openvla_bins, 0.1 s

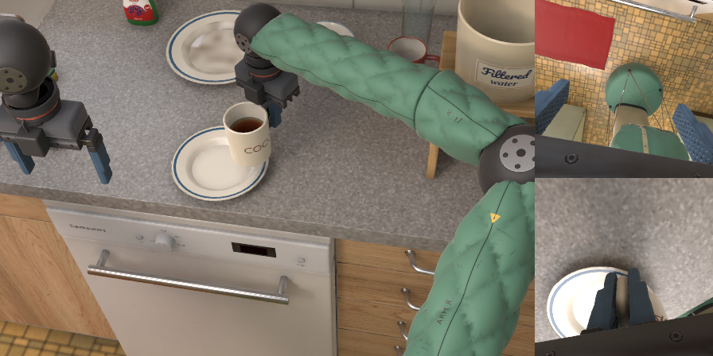R 8 -113 1345, 9 63 77, 78 44 -45, 11. L -286 -13 1015, 8 63 77, 97 11 -20, 110. Camera 1061, -9 -63 -77

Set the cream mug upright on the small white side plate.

117 128 131 128 128 128 0 128 128 128 128 128 128 255
